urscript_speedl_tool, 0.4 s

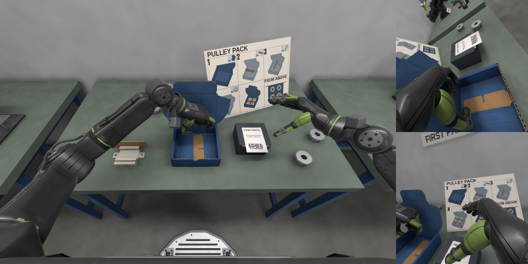R 245 381 364, -77 60 23, 0 -35 94, 96, tips 15 -12 123, 21 106 124, 4 106 125, -13 107 122, -28 104 102. L 2 482 381, 3 100 -1, -96 2 -29, 33, tips 16 -14 109, 15 -80 111, 6 -44 74, -10 -40 66, -21 -39 60. Base. Head 0 52. Camera 580, 0 78 62, 100 0 0

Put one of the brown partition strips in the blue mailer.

speedl(in_tool([0.000, 0.000, 0.000, 0.00, 0.00, 0.00]), a=5) # right
rq_move(0) # right
set_thumb([0.000, 0.000, 0.000]) # right
set_index([0.000, 0.000, 0.000]) # right
set_middle([0.000, 0.000, 0.000]) # right
set_ring([0.000, 0.000, 0.000]) # right
set_little([0.000, 0.000, 0.000]) # right
speedl(in_tool([-0.007, 0.003, 0.009, -0.06, -0.03, 0.56]), a=5) # left
rq_move(165) # left
set_thumb([0.000, 0.000, 0.000]) # left
set_index([0.000, 0.000, 0.000]) # left
set_middle([0.000, 0.000, 0.000]) # left
set_ring([0.000, 0.000, 0.000]) # left
set_little([0.000, 0.000, 0.000]) # left
set_base([0.000, 0.000, 0.000])
set_head([0.00, 0.00])
